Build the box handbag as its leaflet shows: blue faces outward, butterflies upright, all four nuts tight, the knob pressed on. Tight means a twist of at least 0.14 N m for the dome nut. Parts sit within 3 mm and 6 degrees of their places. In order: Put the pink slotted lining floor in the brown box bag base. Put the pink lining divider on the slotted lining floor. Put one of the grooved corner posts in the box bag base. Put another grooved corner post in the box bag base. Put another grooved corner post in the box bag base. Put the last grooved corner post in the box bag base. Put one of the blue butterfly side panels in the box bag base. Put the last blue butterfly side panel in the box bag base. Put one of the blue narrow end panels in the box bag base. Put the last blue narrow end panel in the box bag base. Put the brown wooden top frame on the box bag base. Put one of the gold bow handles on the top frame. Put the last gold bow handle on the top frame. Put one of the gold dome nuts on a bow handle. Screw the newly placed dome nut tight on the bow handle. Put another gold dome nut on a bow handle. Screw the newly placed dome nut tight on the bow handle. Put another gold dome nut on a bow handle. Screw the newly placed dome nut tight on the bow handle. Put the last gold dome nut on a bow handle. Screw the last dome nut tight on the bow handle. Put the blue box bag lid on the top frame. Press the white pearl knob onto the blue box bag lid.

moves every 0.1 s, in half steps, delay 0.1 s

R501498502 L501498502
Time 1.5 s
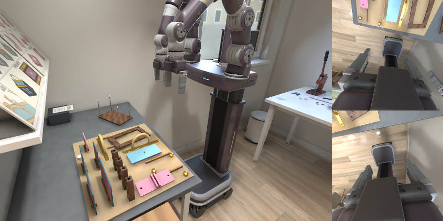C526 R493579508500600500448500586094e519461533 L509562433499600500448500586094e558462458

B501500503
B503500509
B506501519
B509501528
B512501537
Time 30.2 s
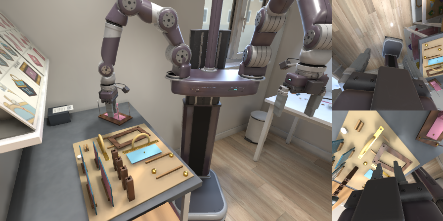C526 R436601436500600501519499598033e465480445 L604562377500600499400500499094e607462431

R539494369497566499500
R540494371497566499505
R537496378497562499500
R534502390497556499500
R526518414497546499500
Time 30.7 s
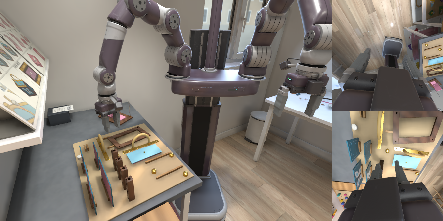C526 R446600403500600501570499571038e473484426 L604562377500600499400500499094e607462431

R519538439497532499500
R511548463496518501500
R505550482496510501500
R503534493
R503512501
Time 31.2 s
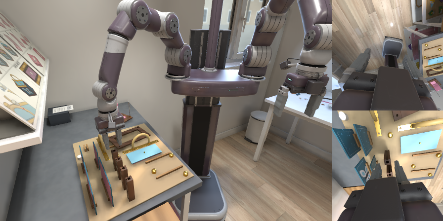C526 R449611391501600500584499554038e472493418 L604562377500600499400500499094e607462431

hold
hold
hold
hold
hold
hold
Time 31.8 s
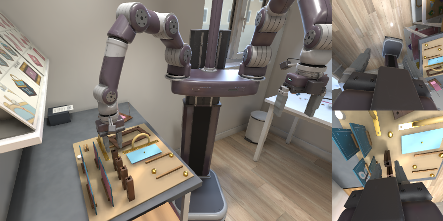C526 R449612391500600500584500554038e472493418 L604562377500600500400500499094e607462431

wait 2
R501520502503502501500
R501540502503506501500
R502542503
R502530503
R502514503
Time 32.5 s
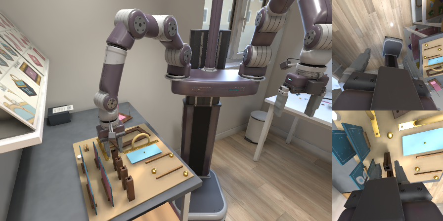C526 R449619391501600501586499552038e470500415 L604562377500600500400500499094e607462431

R501502502
hold
R501498502500500500461
hold
hold
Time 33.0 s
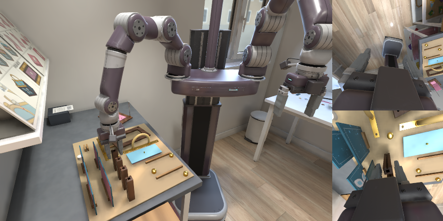C526 R449621391500600501586499552021e470501415 L604562377500600499400500499094e607462431

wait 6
R502496503
hold
hold
hold
R501470502
R499440503
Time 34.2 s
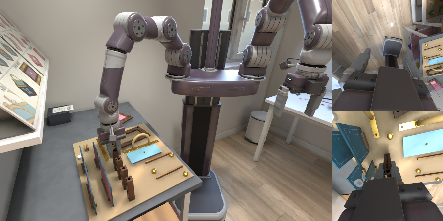C526 R449620391501600501586499552021e470499416 L604562377500600499400500499094e607462431

R498418511498496501500
R496412522500490500500
R491424543500482500500
R482444563500474500500
R473460589500464500500
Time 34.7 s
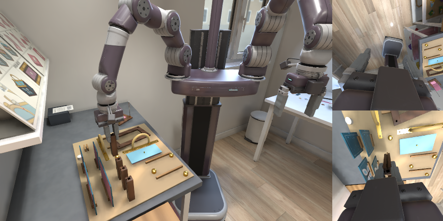C526 R447600397500600500580501560021e473483427 L604562377500600500400500499094e607462431

R465470609502456499500
R461474621502450499500
R462474625503448501500
R463474627501446502500
R462474625503446501500
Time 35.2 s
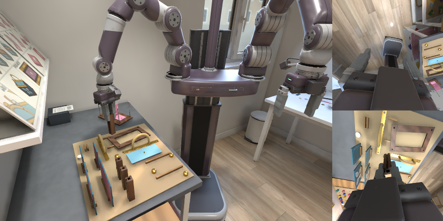C526 R437592426500600499548501588021e470475446 L604562377500600500400500499094e607462431

R462474625503448501500
R462474625503448501500
R462474625503446501500
R460474626503446501500
R462476628503448501500
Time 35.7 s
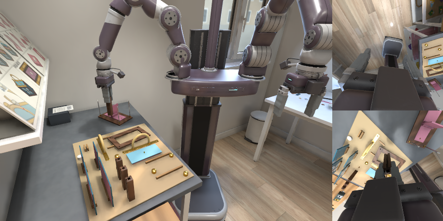C526 R427586458501600498500502600021e467472465 L604562377500600500400500499094e607462431

R462474625503448501500
R464474624503448501500
R462474625503448501500
R462474625503446501500
R462474625503446501500
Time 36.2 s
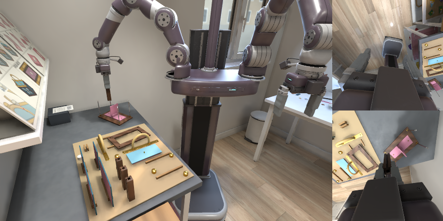C526 R416579491501600498454502589021e464474481 L604562377500600499400500499094e607462431

R463476622501448502500
R465480616501452502500
R471492600501460502500
R477508579501466502500
R484532555501476502500
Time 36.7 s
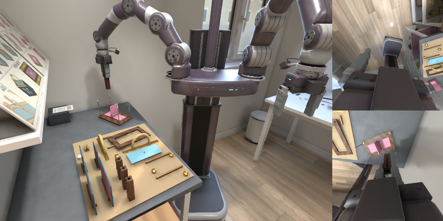C526 R406575520501600498421502561021e459483496 L604562377500600499400500499094e607462431

R489552534501486502500
R495552518501492502500
R499540506
R503522501
hold
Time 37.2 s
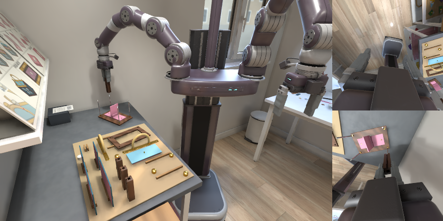C526 R404586526500600498415501553021e455491500 L604562377500600499400500499094e607462431

hold
hold
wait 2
R501500497
hold
hold
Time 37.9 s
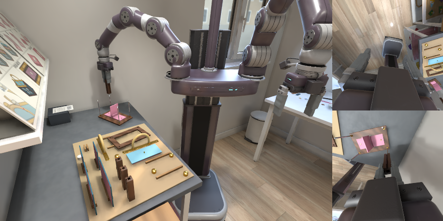C526 R404587526500600498415501553021e455491500 L604562377500600499400500499094e607462431

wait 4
R503500501
R503504501501500502500
R503512501
R503520501
R503530501
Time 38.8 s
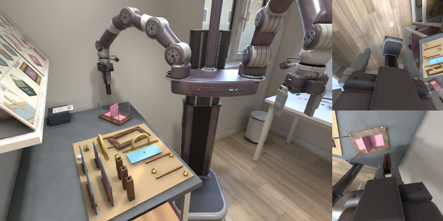C526 R404590526500600499415500553021e455493500 L604562377500600499400500499094e607462431

R502540499
R502550499
R502556499
R502556499
R502556499
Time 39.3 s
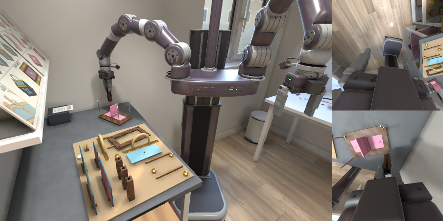C526 R404604526500600499415501553021e451501502 L604562377500600499400500499094e607462431

R503554501
R503550501
R502536499
R503520498
R502506499
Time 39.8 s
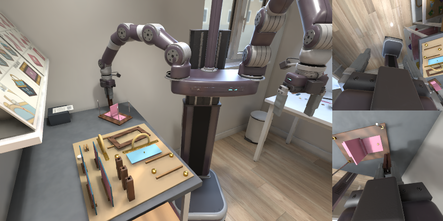C526 R404616526500600499415500553021e449509503 L604562377500600499400500499094e607462431

R503500501
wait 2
R502498499
R502502499
R500508500
R500510500
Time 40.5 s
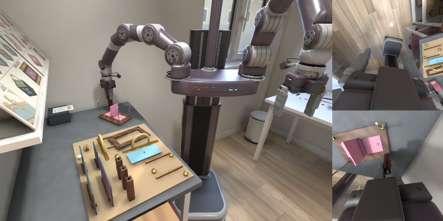C526 R404617526500600499415500553021e449511503 L604562377500600499400500499094e607462431

R502508499
R502510499
R502508499
R502504499
hold
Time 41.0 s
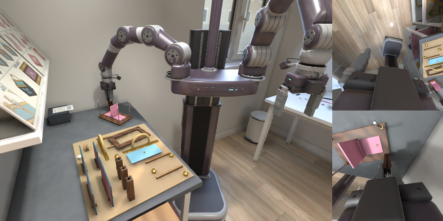C526 R404619526500600499415500553021e448513503 L604562377500600499400500499094e607462431

hold
R502498499
hold
hold
hold
R502498499500500500513
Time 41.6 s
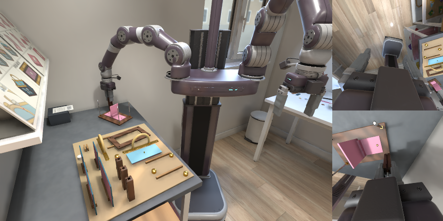C526 R404619526500600499415500553021e448513503 L604562377500600499400500499094e607462431

hold
hold
hold
R503488501
R503462501
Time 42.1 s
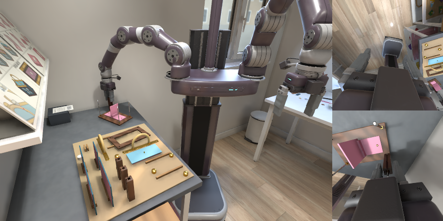C526 R404619526500600499415500553034e448512503 L604562377500600499400500499094e607462431

R504440495
R508430483500502500500
R513434467
R520452445500504500500
R529472422499508498500
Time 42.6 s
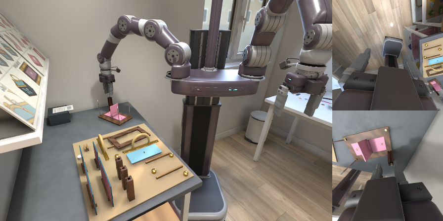C526 R407603520499600500416500555034e452497498 L604562377500600499400500499094e607462431

R537488397499508498500
R542494381499510498500
R547496374499510498500
R548496375499510498503
R548498375497512499500
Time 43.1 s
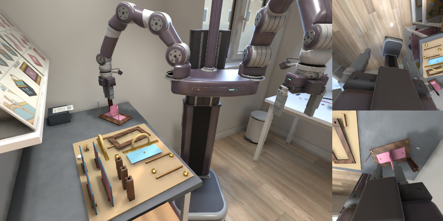C526 R417601489500600500421500562037e456486481 L604562377500600499400500499094e607462431

R547498374497512499500
R547496374499510498500
R545496375499510498500
R547498374497510499500
R547498374497512499500
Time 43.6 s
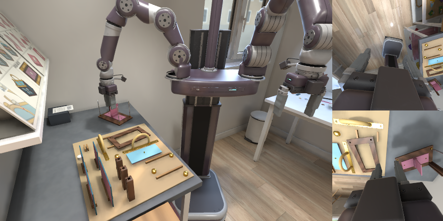C526 R429601456500600501428500570037e461481460 L604562377500600499400500499094e607462431

R548496375497512499500
R546496376497510499500
R546496376497510499500
R545498375497510499500
R545498375497510499500
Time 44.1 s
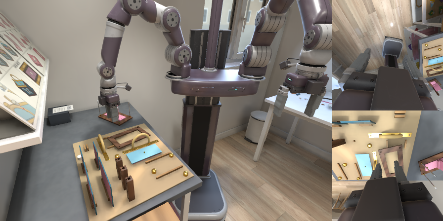C526 R441600423500600501436499576037e468480439 L604562377500600499400500499094e607462431

R545496375497512499503
R547496374497512499500
R546498379497510499500
R543502389497510499500
R535512406497508499500
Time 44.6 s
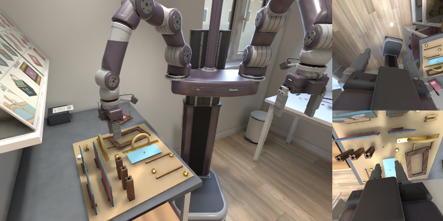C526 R452600391499600501444499583040e477485421 L604562377500600499400500499094e607462431

R526530429497506499500
R518546452
R511552473497502499500
R507544488
R503524498
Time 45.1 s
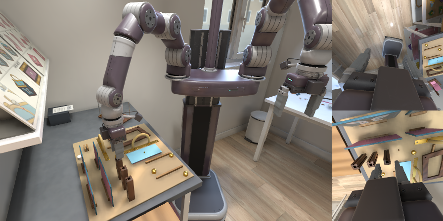C526 R456611379500600501446499584040e478495412 L604562377500600499400500499094e607462431

hold
R501498502
hold
hold
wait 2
R501498504
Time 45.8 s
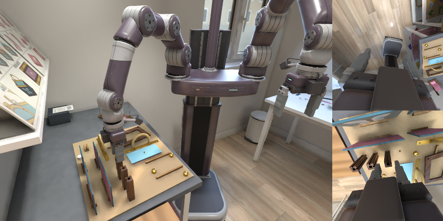C526 R456612379500600500446500584040e478496412 L604562377500600500400500499094e607462431

hold
hold
hold
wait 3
R503518501499504498500
R503538501501508497500
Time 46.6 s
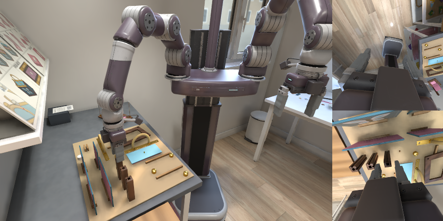C526 R456614379500600500447500585040e477497411 L604562377500600499400500499094e607462431

R501540502
R501528502
R501514502
hold
hold
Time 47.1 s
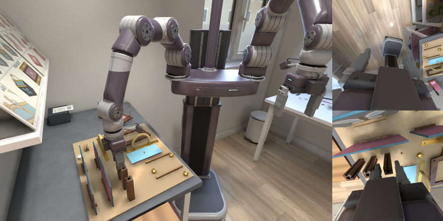C526 R456621379501600500449500586040e476503409 L604562377500600499400500499094e607462431

R502498503498500501460
hold
R501498502500500500500
hold
hold
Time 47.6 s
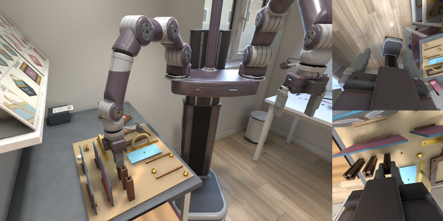C526 R456621379501600500449500586021e476503410 L604562377500600499400500499094e607462431

hold
R501468502
R501440504
R498418511500506500500
R493414522500512500500
R483424538501522502500
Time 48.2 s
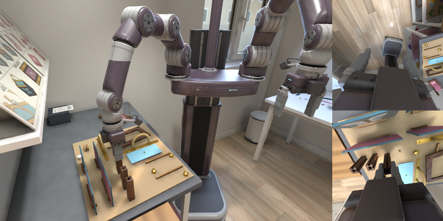C526 R456608380501600499452501588021e478491415 L604562377500600500400500499094e607462431

R473442560503534501500
R460458583502548499500
R449468603500560500500
R444474613501568502500
R444474616503570501500
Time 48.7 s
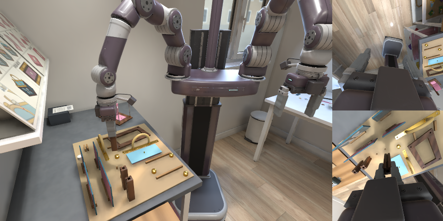C526 R445595400500600499491501600021e474480431 L604562377500600500400500499094e607462431

R445474618503570501500
R445474618503570501500
R443474619503570501500
R443474619501568502500
R443474619501570502500
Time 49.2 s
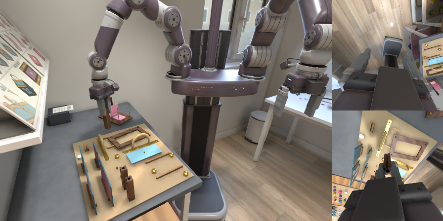C526 R430589430501600500552500585021e468475449 L604562377500600500400500499094e607462431

R443472619503570501500
R443472619503570501500
R443474619503570501500
R444474616503570501500
R444474616501568502500
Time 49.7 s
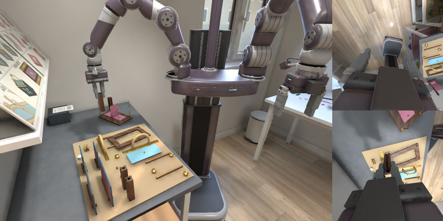C526 R415582461501600500593499537021e463475466 L604562377500600500400500499094e607462431

R443474619501570502500
R443474619501570502500
R444474616503568501500
R447478607503564501500
R462490579501548502500
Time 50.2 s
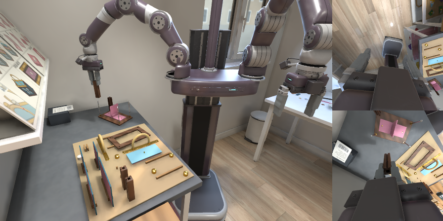C526 R399575491501600499597499476021e455482481 L604562377500600499400500499094e607462431

R476500550501530502500
R482504537501522502500e479510522 Le500502500
R485510532501520502500
R489534530500518500500
R491550526500514500500
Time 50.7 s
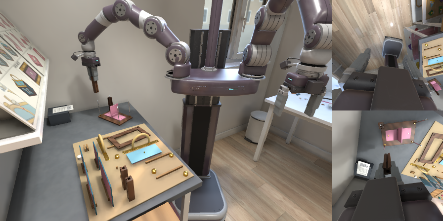C526 R393577503500600500587499451021e450487487 L604562377500600499400500499094e607462431

R495548513
R499536503
R503520501
hold
hold
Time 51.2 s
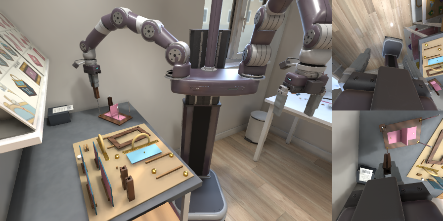C526 R391587506501600500585499447021e448493489 L604562377500600499400500499094e607462431

R502496499500502500500
hold
hold
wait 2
R504498499
hold
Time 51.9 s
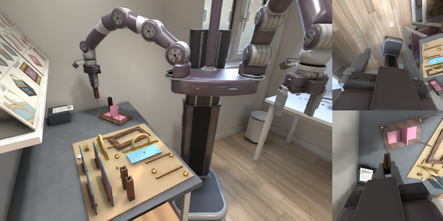C526 R391587506501600500584499446021e448493489 L604562377500600499400500499094e607462431

hold
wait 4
R502500499
R502504499499498503500
R502512499
R503518501
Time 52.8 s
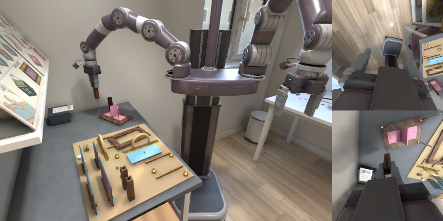C526 R392589506500600499585500447021e448493489 L604562377500600499400500499094e607462431

R503530501
R503542501
R502552499
R502554499
R500556500
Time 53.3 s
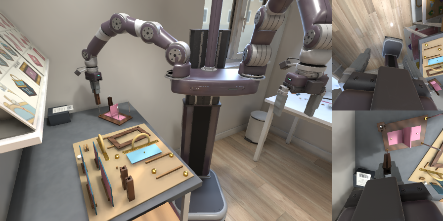C526 R392601506500600499585500447021e445500490 L604562377500600499400500499094e607462431

R503556501
R503556501
R503550501
R502536499
R502520499
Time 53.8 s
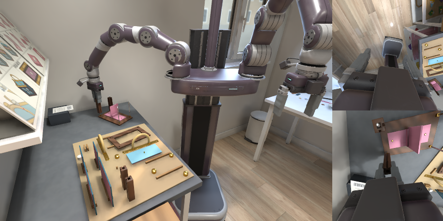C526 R392615506500600499585500447021e442510491 L604562377500600499400500499094e607462431

hold
hold
hold
R503498501
hold
R501502502
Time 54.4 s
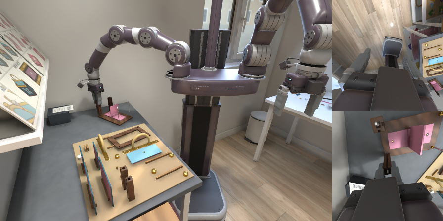C526 R392616506500600499585500447021e441511491 L604562377500600499400500499094e607462431

R501506502
R503510501500502500500
R502510499
R502510499
R502508499
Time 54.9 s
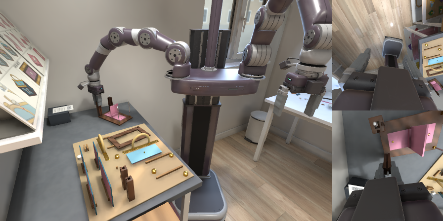C526 R392619506500600499584500446021e441514491 L604562377500600499400500499094e607462431

R503504501
hold
hold
R503502501502500499513
hold
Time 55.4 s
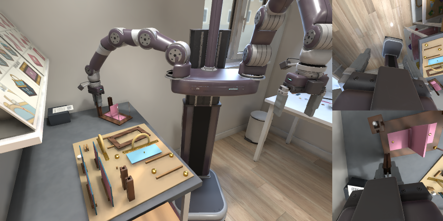C526 R392619506500600500584500446034e441515491 L604562377500600499400500499094e607462431

R500500500
hold
R502492499
R503468501
R503440498
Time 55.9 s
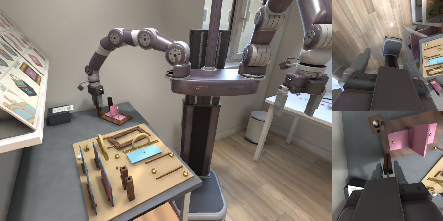C526 R392617506500600500584500446034e441513491 L604562377500600499400500499094e607462431

R509418489500496500500
R515412475500494500500
R526426456499490498500
R535450437499486498500
R547474412501480497500
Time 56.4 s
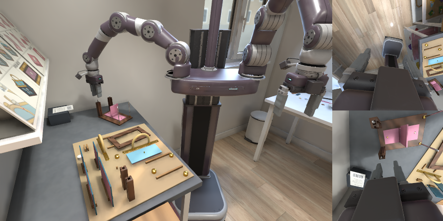C526 R396599497500600500588500453034e447494485 L604562377500600499400500499094e607462431

R556490394501476497500
R560498386499472498500
R564500384499472498503
R565500383499472498500
R564500381499472498500
